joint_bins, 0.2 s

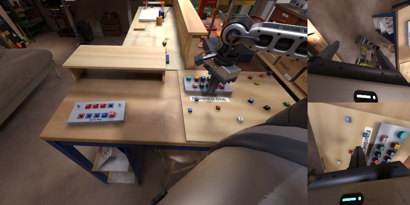R joints 99 101 -103 121 -93 88 -56, 288 -437 91, -1 0 -100, 97 -25 -1, 2. L joints 154 77 -116 118 -60 115 -118, 290 340 315, 0 0 -100, 30 -96 0, 110. Torso joints 419. Base. Head -34 49. Camera 105 -44 439, 55 -37 -75, -56 -83 0

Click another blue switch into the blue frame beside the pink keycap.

124 88 129 116 133 122 163 0 128 128 128 128 128 128 128 255 128 128 128 128 128 128
